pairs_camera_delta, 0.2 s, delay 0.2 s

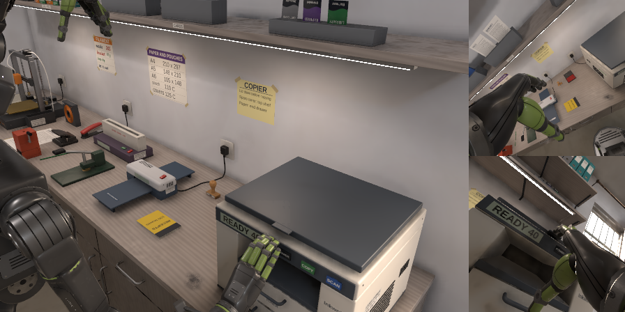R 65 270 905, 60 -1 80, 21 -96 -18, 96, tips 15 -36 106, 21 130 107, 4 131 109, -13 131 104, -31 124 85. L -356 -293 910, -1 90 44, -70 31 -65, 96, tips 15 12 123, 21 -106 124, 4 -106 125, -13 -107 122, -28 -104 102. Camera 1665, 0 -90 -44

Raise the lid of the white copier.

R: position x=+1 y=-5 z=+2 thumb thumb_x=-1 thumb_y=+0 thumb_z=+0 index index_x=+0 index_y=+0 index_z=+0 middle middle_x=+0 middle_y=+0 middle_z=+0 ring ring_x=+0 ring_y=+0 ring_z=+0 little little_x=+0 little_y=+1 little_z=-2 | L: position x=+0 y=+0 z=+0 rotation rx=+0.0 ry=+0.0 rz=-0.1
